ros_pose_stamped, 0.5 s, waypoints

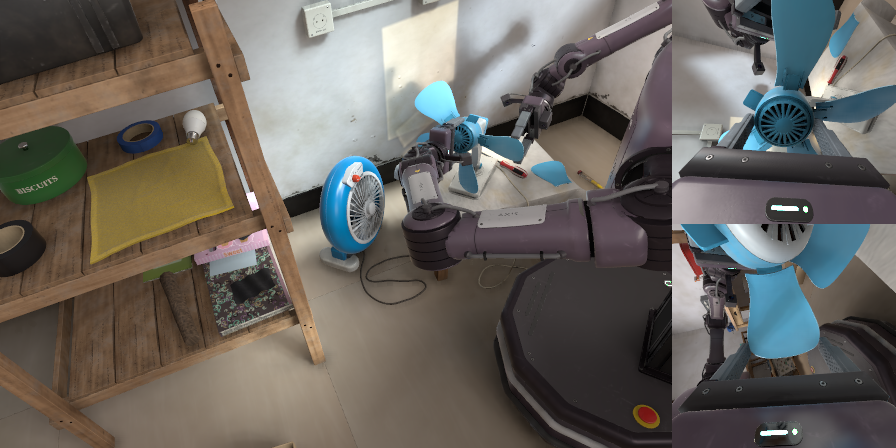R 347 -231 534, 4 94 -33, -9 -33 -94, 98. L 494 -204 539, -9 -96 -27, -10 28 -96, 85. Base. Camera 166 764 1285, 44 -54 -71, -84 -52 -13
right_pose: {position: {x: 0.3468, y: -0.2305, z: 0.5340}, orientation: {x: -0.815, y: 0.047, z: 0.008, w: 0.577}}
right_gripper: {position: 0.0983}
left_pose: {position: {x: 0.4944, y: -0.2038, z: 0.5395}, orientation: {x: 0.011, y: -0.796, z: 0.602, w: 0.067}}
left_gripper: {position: 0.0855}
base: {forward: 0.0000, left: 0.0000, turn_left: 0.000}

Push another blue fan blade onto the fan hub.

right_pose: {position: {x: 0.3449, y: -0.2274, z: 0.5365}, orientation: {x: -0.817, y: 0.030, z: -0.002, w: 0.576}}
right_gripper: {position: 0.1100}
left_pose: {position: {x: 0.4978, y: -0.2033, z: 0.5402}, orientation: {x: 0.013, y: -0.796, z: 0.601, w: 0.073}}
left_gripper: {position: 0.0758}
base: {forward: 0.0000, left: -0.0001, turn_left: 0.000}
